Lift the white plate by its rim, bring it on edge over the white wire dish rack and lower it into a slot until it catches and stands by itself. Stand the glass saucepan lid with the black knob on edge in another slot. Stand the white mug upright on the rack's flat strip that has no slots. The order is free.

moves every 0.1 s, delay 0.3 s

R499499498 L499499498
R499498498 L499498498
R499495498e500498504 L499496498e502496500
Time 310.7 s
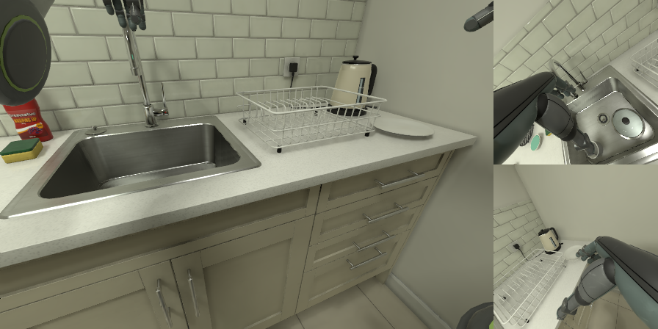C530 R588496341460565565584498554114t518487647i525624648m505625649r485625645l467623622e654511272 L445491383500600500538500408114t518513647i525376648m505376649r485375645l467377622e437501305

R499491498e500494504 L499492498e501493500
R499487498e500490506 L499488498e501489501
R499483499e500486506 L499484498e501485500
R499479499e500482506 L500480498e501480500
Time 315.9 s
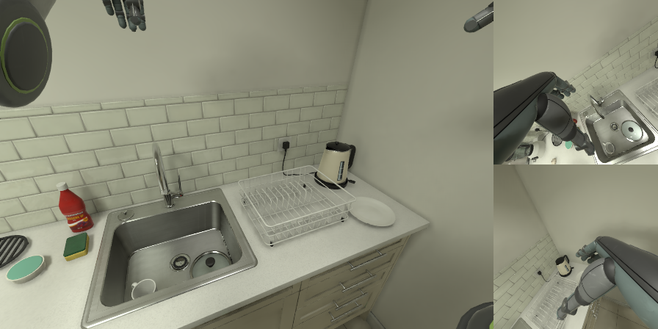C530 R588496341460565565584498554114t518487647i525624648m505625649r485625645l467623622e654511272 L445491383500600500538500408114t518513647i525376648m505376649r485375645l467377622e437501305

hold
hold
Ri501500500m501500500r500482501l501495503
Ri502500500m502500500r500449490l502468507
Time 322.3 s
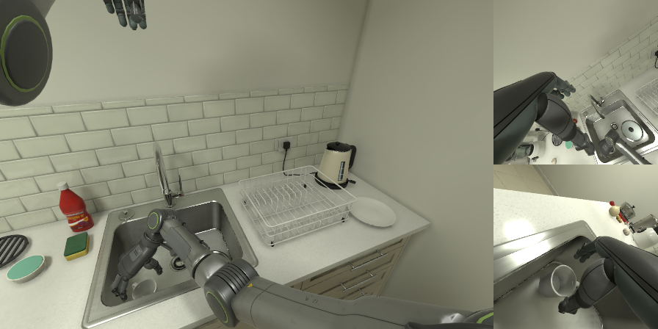C530 R412680361491599510426500432101t518496648i528615649m508615649r488548579l474547571e496622320 L446491382500600500538500408114t518513647i525376648m505376649r485375645l467377622e439501304

hold
R501501499
R501504499
R501510499
R502517498
R502523498
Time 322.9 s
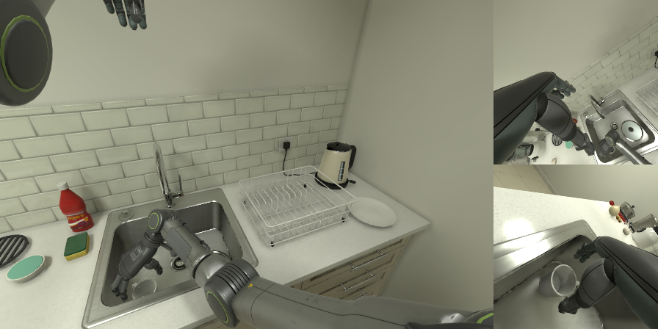C530 R412680361491599511426500432101t518496648i528615649m508615649r488548579l474547571e496622320 L446491382500600500538500408114t518513647i525376648m505376649r485375645l467377622e439501304

R502525499
R501523499
R501519499
R501513498
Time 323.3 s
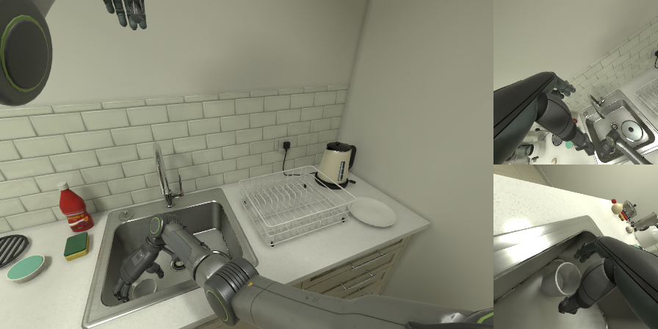C530 R412687361491599510426500432101t518496648i528615649m508615649r488548579l474547571e495621321 L446491382500600500538500408114t518513647i525376648m505376649r485375645l467377622e439501304

R502509498
R502504498
hold
hold
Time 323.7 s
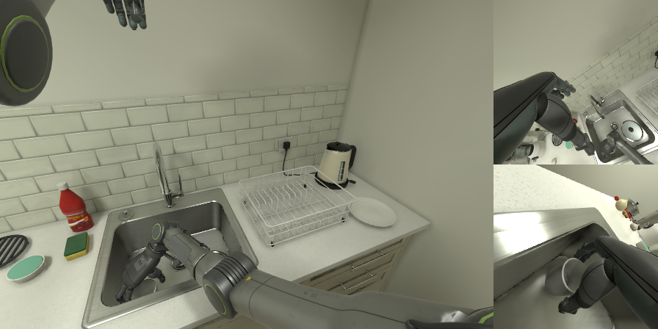C530 R412693361491599510426500432101t518496648i528615649m508615649r488548579l474547571e494618323 L446491382500600500538500408114t518513647i525376648m505376649r485375645l467377622e439501304

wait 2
Rt500499500
Rt500502500i500497500m500496500
Rt500504500i500496500m500495500
Ri500496500m500495500
Rt500503500i500496500m500495500
Rt500503500i500496500m500495500
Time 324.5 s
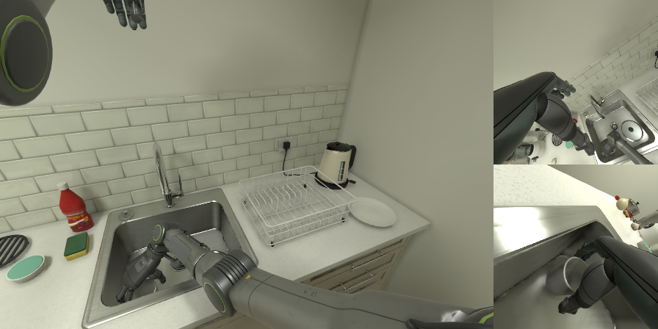C530 R412694361491599511426500432099t518497648i528613649m507613649r488548579l474547571e494618323 L446491382500600500538500408114t518513647i525376648m505376649r485375645l467377622e439501304

Rt500503500i500496500m500495500
R502498498500501500500t500503500i500496500m500495500
Rt500503500i500496500m500495500
Rt500503500i500496500m500495500
